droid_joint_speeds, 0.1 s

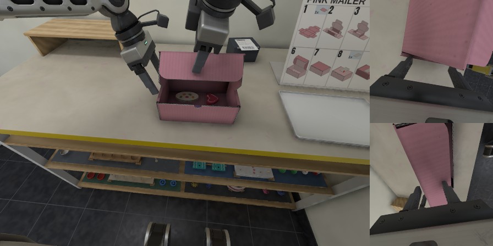R joints 128 17 -112 96 -69 61 -19, 474 7 195, 33 21 -92, -94 0 -34, 53. L joints 110 37 -112 85 122 -68 -49, 506 126 103, 0 -35 -94, -100 -1 0, 90. Torso joints 354. Base. Head 5 50. Camera 116 7 373, 64 6 -77, 9 -100 0

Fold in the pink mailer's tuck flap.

[0.00, 0.00, 0.00, 0.02, -0.01, -0.01, 0.01, 0.52, 0.06, -0.06, -0.28, 0.01, 0.13, 0.22, -0.10, 0.18, 0.003, 0.000, 0.000, 0.00, 0.00, 0.00]
